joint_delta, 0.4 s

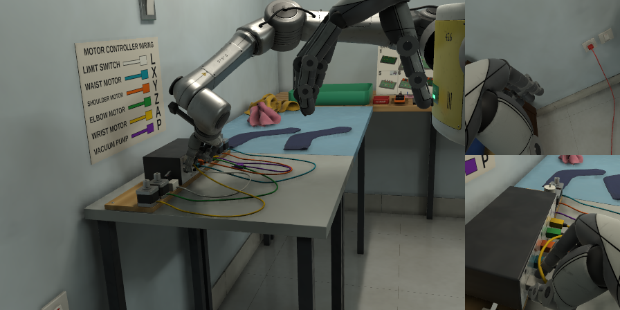R joints 100 18 -112 59 -98 91 -6, 726 -95 60, 49 -13 -86, -24 -97 1, 1, tips 17 38 135, 18 64 136, 7 48 67, -11 47 60. L joints -20 77 64 128 93 -99 23, 371 564 320, 0 0 -100, -100 0 0, 104, tips 9 10 133, 25 -112 135, 7 -113 135, -11 -113 131. Torso joints 607. Base. Camera 443 1111 403, 13 -96 -25, -99 -12 -6

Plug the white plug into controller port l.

R505504502505503504498515t499488499i498511499m500499508r501497509 L500500500500500500500500 B500500500
